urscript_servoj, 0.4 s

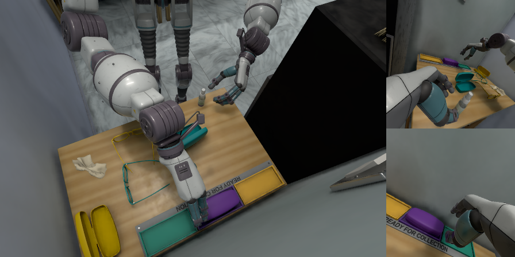R joints 44 8 -37 77 10 -56 22, 830 38 120, 20 6 -98, 94 26 21, 62, tips 22 45 152, 30 128 154, 5 127 155. L joints -17 37 -8 116 61 -24 32, 441 181 67, 17 -81 -56, -98 -21 1, 45, tips 21 -26 153, 34 -91 155, 9 -90 154. Torso joints 562. Base. Camera 908 -6 743, -42 10 -90, 11 99 6
servoj([0.7669, 0.1450, -0.6482, 1.3483, 0.1744, -0.9696, 0.3923]) # right
rq_move(122) # right
set_thumb([0.022, 0.045, 0.152]) # right
set_index([0.030, 0.128, 0.154]) # right
set_middle([0.005, 0.127, 0.155]) # right
servoj([-0.2899, 0.6413, -0.1431, 2.0332, 1.0606, -0.4208, 0.5637]) # left
rq_move(159) # left
set_thumb([0.021, -0.026, 0.153]) # left
set_index([0.034, -0.091, 0.155]) # left
set_middle([0.009, -0.090, 0.154]) # left
set_torso([0.562])
set_base([0.000, 0.000, 0.0000])

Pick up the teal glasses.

servoj([0.7643, 0.1441, -0.6456, 1.3509, 0.1651, -0.9739, 0.4003]) # right
rq_move(103) # right
set_thumb([0.021, 0.032, 0.153]) # right
set_index([0.033, 0.126, 0.154]) # right
set_middle([0.009, 0.127, 0.154]) # right
servoj([-0.2931, 0.6506, -0.1389, 2.0365, 1.0707, -0.4187, 0.5633]) # left
rq_move(167) # left
set_thumb([0.021, -0.028, 0.153]) # left
set_index([0.034, -0.088, 0.155]) # left
set_middle([0.009, -0.089, 0.154]) # left
set_base([0.000, 0.000, 0.0002])
